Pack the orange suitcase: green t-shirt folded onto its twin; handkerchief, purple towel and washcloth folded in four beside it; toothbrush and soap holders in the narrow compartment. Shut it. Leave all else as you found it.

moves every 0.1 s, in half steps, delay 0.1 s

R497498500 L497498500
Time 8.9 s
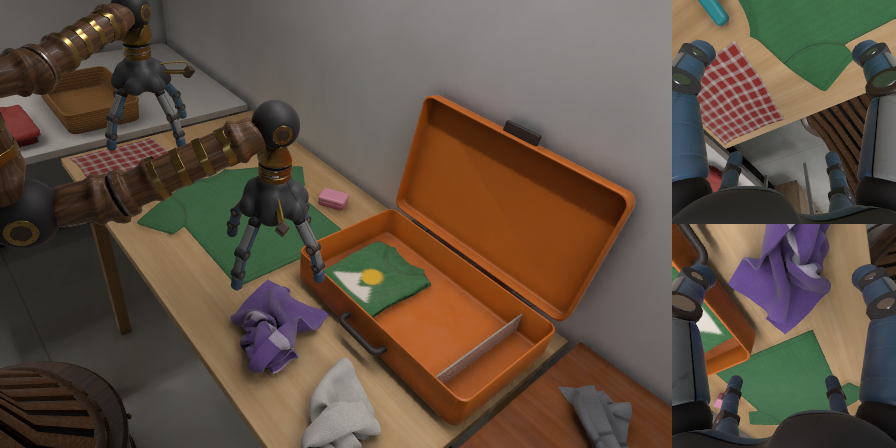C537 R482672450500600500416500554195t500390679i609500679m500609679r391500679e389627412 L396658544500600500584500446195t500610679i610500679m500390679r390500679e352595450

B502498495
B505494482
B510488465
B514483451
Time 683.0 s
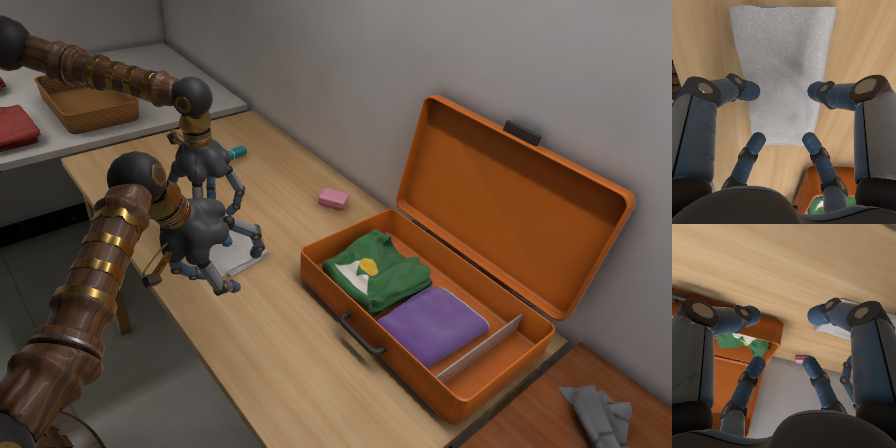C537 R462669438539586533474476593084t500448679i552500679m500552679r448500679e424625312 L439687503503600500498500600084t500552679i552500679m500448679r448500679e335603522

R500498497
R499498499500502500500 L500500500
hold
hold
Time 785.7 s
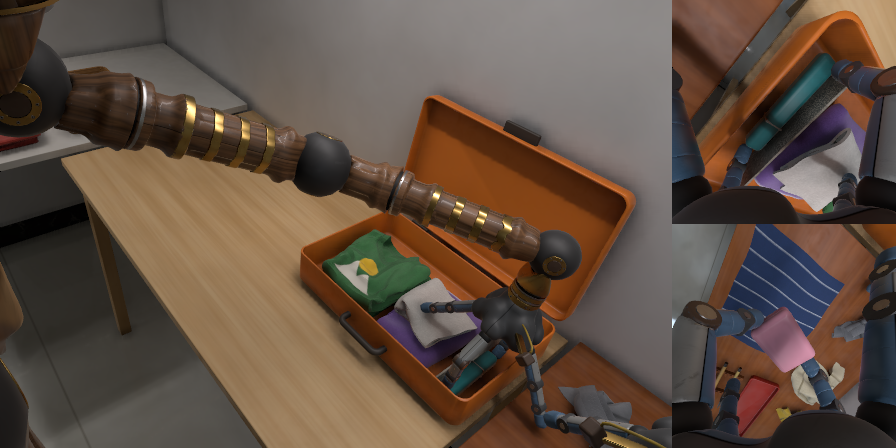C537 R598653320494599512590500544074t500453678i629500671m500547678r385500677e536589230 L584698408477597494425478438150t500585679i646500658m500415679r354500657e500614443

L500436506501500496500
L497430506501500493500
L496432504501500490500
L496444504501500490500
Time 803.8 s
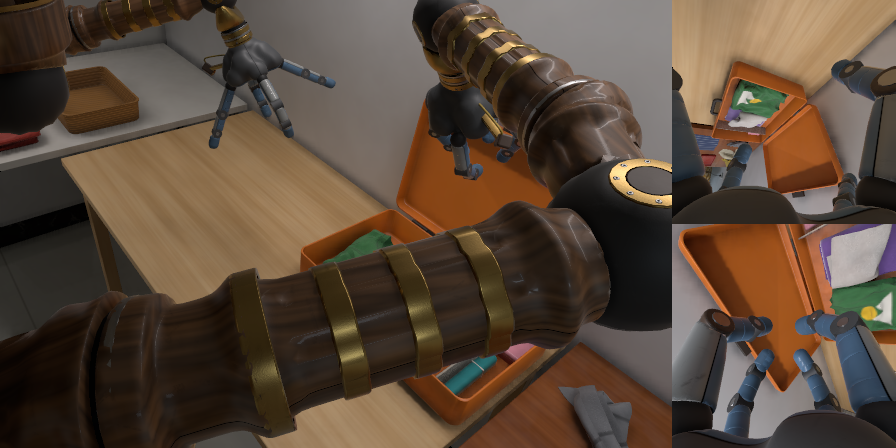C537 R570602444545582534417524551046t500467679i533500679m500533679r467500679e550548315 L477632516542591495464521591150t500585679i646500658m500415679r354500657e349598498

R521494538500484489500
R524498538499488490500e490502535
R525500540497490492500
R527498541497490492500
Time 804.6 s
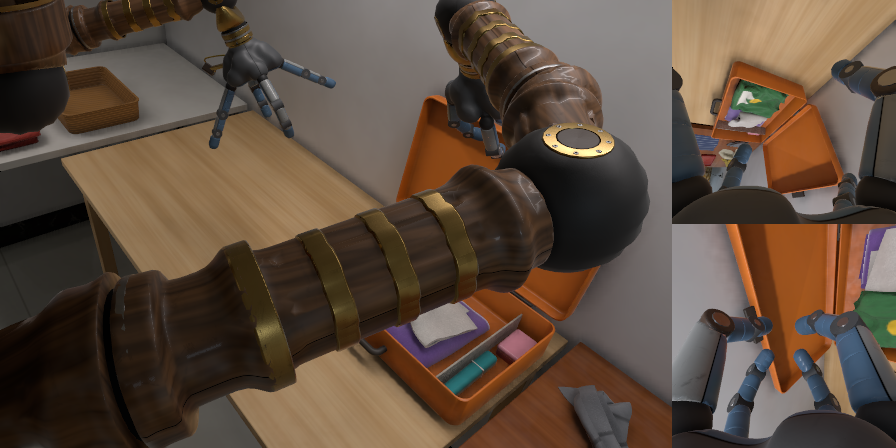C537 R582602464548579538413538533046t500467679i533500679m500533679r467500679e546550330 L477632516542591495464521591150t500585679i646500658m500415679r354500657e349598498

R531504542499492490500e479510550
R531506540499492490500e477508548
R530504538499492493500
R527504532500494494500
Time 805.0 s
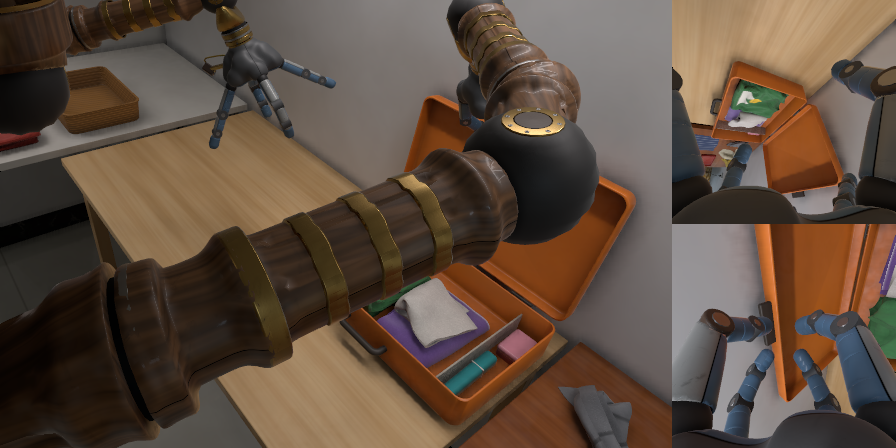C537 R590604474550577540414543526046t500467679i533500679m500533679r467500679e542552340 L477632516542591495464521591150t500585679i646500658m500415679r354500657e349598498

R523504525500494494500
R516504518500496494500
R511502511501498496500
R506498506
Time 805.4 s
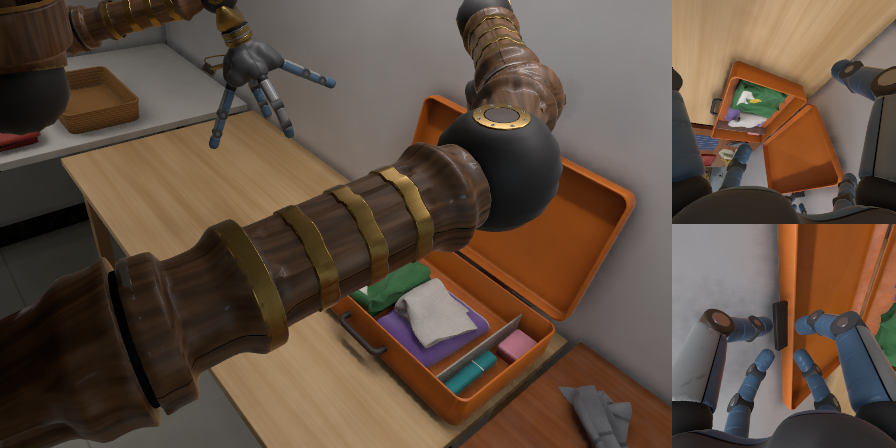C537 R595606480551576541414546522046t500467679i533500679m500533679r467500679e538555348 L477632516542591495464521591150t500585679i646500658m500415679r354500657e349598498

hold
R499498496500500500500
R499498496
hold
Rt500498500i503500500m500503500r498500500
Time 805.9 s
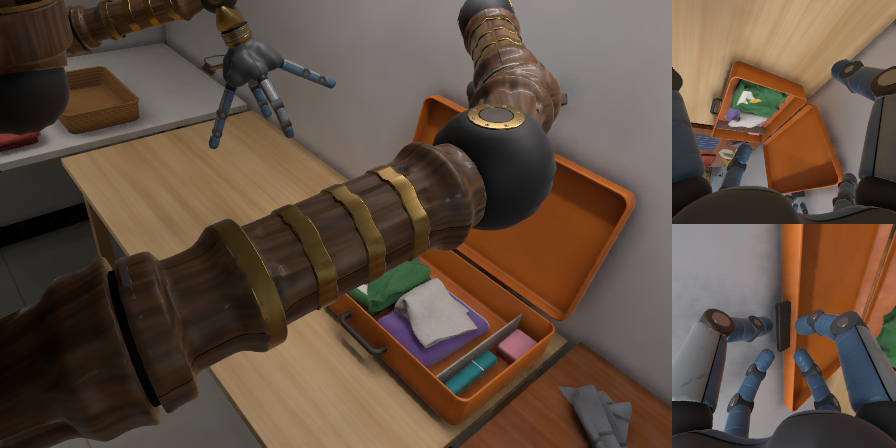C537 R596606481551576541414546522046t500467679i533500679m500533679r467500679e537556349 L477632516542591495464522591150t500585679i646500658m500415679r354500657e349598498

R499500496
R500504497i502500500m500502500r498500500
R501506499
R501508499
R501508499
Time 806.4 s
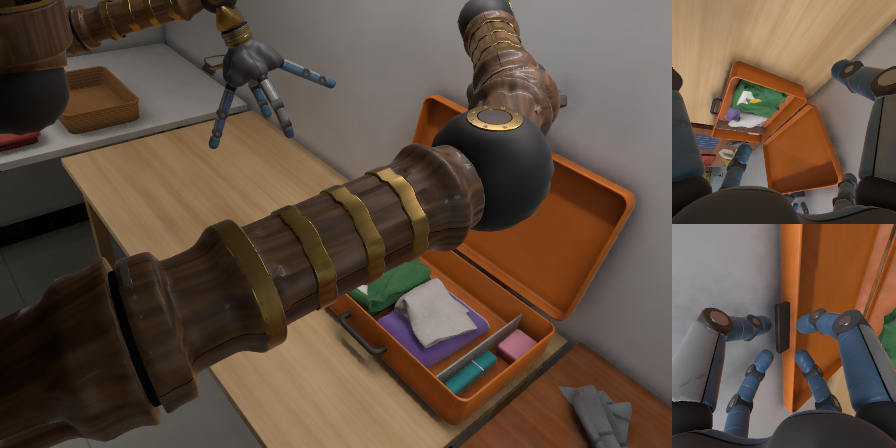C537 R596607481551576541414546522050t500465679i535500679m500535679r465500679e537556350 L477632516542591495464522591150t500585679i646500658m500415679r354500657e349598498

R501508499
R501508499
R500508497
R500506497
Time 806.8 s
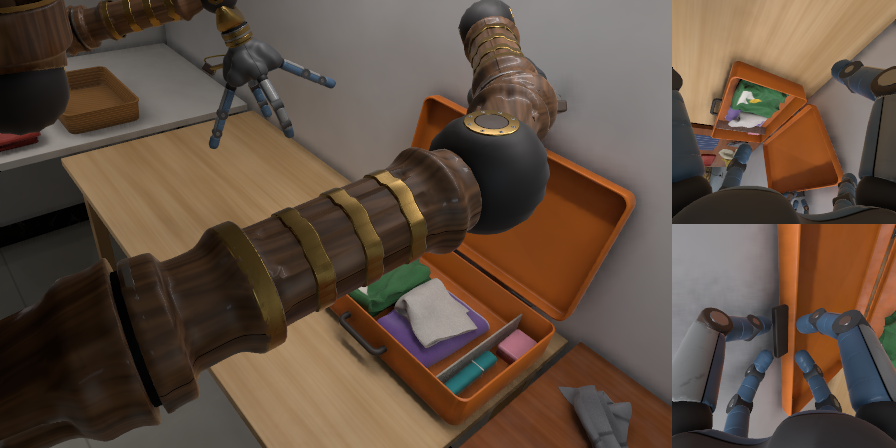C537 R597609482551576541414546522051t500465679i535500679m500535679r465500679e537558350 L477632516542591495464522591150t500585679i646500658m500415679r354500657e349598498

R500502497
R497500497
hold
R499500496
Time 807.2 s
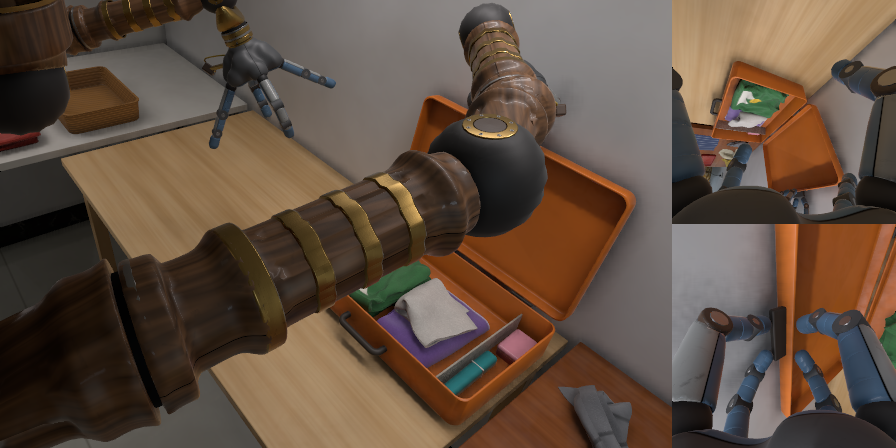C537 R597610482551576541414546522051t500465679i535500679m500535679r465500679e537559350 L477632516542591495464522591150t500585679i646500658m500415679r354500657e349598498

hold
R499500496
hold
hold
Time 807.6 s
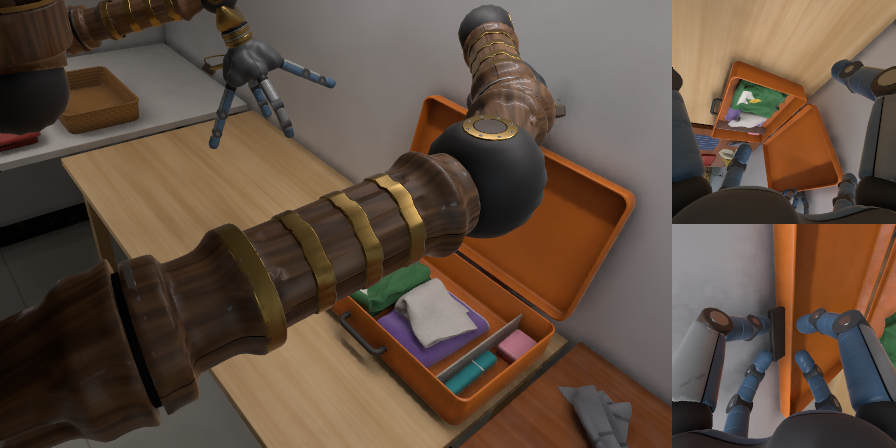C537 R597611482551576541414546522051t500465679i535500679m500535679r465500679e537559350 L477632516542591495464522591150t500585679i646500658m500415679r354500657e349598498

R499500496
hold
R497502497
hold
R499498496
hold
hold
Rt500500501
Rr501501500
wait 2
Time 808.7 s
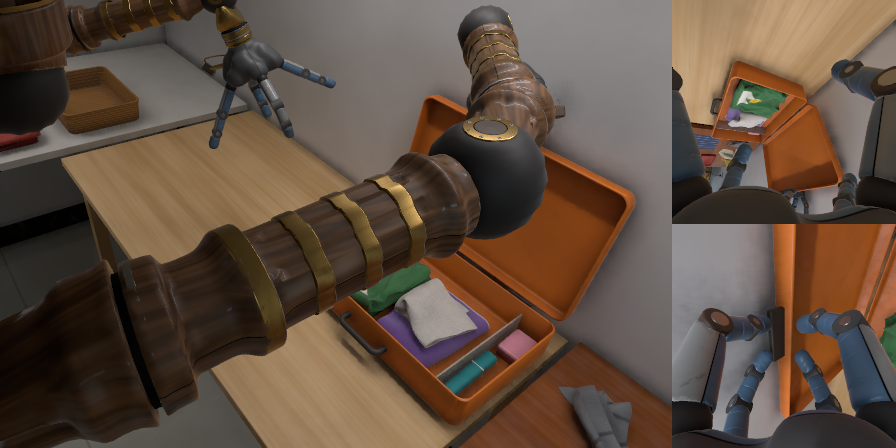C537 R597611482551575541414546522051t500465679i535500679m500535679r465500679e537559350 L477632516542591495464522591150t500585679i646500658m500415679r354500657e349598498

R497500494
R492500492501500499500
R487498487
R483498483501500499500t500501499r501502499
R479498479501500499500
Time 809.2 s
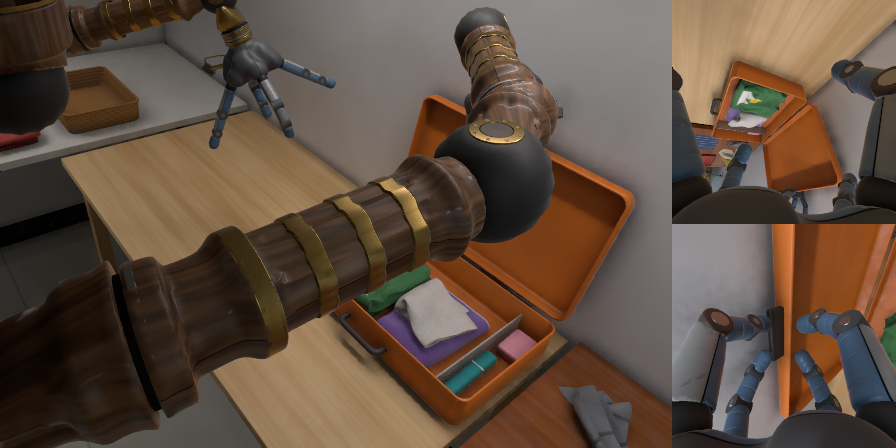C537 R596611481552575541415547522051t500464680i535500679m500535679r464499679e538559348 L477632516542591495464522591150t500585679i646500658m500415679r354500657e349598498

R476498476503500497500
R476498476503500497500r502502499
R475500477501498499500
R476500479501498499500
